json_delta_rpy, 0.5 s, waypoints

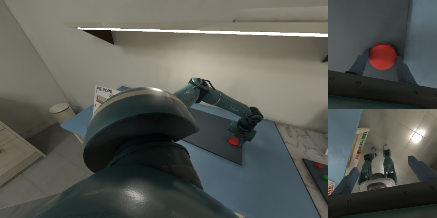R 327 -131 403, 0 0 -100, 0 -100 0, 110. L 543 351 27, 2 4 -100, 52 -86 -2, 57. Base. Head 75 39. Camera 51 83 571, 20 76 -62, 97 -25 0

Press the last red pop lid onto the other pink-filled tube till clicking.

{"left": {"position": {"x": -41.1, "y": 41.1, "z": 44.5}, "rotation": {"roll": 0.1, "pitch": -0.2, "yaw": 2.5}, "grip": 0.44}, "base": {"forward": 0.1, "left": 0.1, "turn_left": 0.0}, "head": {"pan": -0.2, "tilt": 0.0}}
